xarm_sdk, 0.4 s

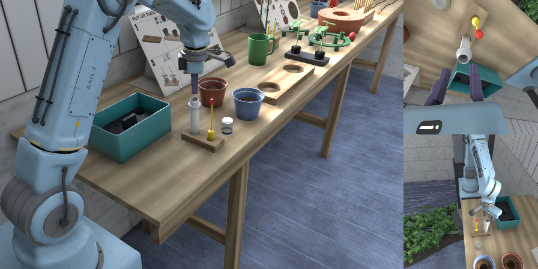R 553 27 176, -1 1 -100, -77 -64 0, 39. Base. Camera -174 -524 626, 68 49 -55, 59 -81 1
arm.set_servo_cartesian([553.0, 26.9, 175.8, 180.0, 0.8, -50.1])
arm.set_gripper_position(463)
base.move(0.0, 0.0, 0.0)

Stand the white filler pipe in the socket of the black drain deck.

arm.set_servo_cartesian([551.8, 26.7, 160.5, 180.0, 0.0, -50.0])
